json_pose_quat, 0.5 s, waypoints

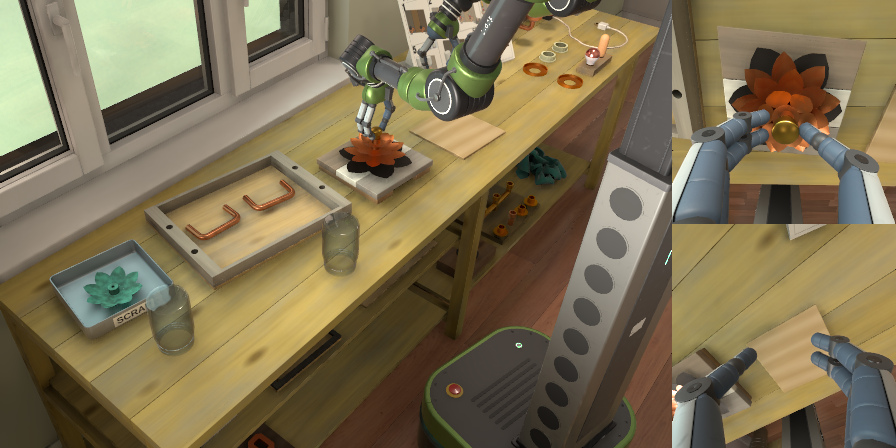R 675 -211 169, 0 0 -100, -31 -95 0, 59, tips 0 -39 145, 12 38 147, -12 37 147. L 569 111 129, -1 2 -100, 12 -99 -2, 32, tips 0 25 145, 12 -24 147, -12 -24 147. Base. Camera -541 1098 1059, 60 -47 -64, -61 -79 1
{"right": {"position": [0.675, -0.211, 0.169], "rotation": [0.001, -0.988, 0.156, 0.002], "gripper": 0.059, "thumb": [0.000, -0.039, 0.145], "index": [0.012, 0.038, 0.147], "middle": [-0.012, 0.037, 0.147]}, "left": {"position": [0.569, 0.111, 0.129], "rotation": [0.009, -0.998, -0.061, 0.002], "gripper": 0.032, "thumb": [0.000, 0.025, 0.145], "index": [0.012, -0.024, 0.147], "middle": [-0.012, -0.024, 0.147]}, "base": [0.000, 0.000, 0.000]}

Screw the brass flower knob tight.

{"right": {"middle": [-0.012, 0.038, 0.147]}, "left": {"position": [0.569, 0.109, 0.129], "rotation": [0.001, -0.849, -0.528, 0.003], "gripper": 0.027, "thumb": [0.000, 0.026, 0.145], "index": [0.012, -0.019, 0.147], "middle": [-0.012, -0.019, 0.147]}}
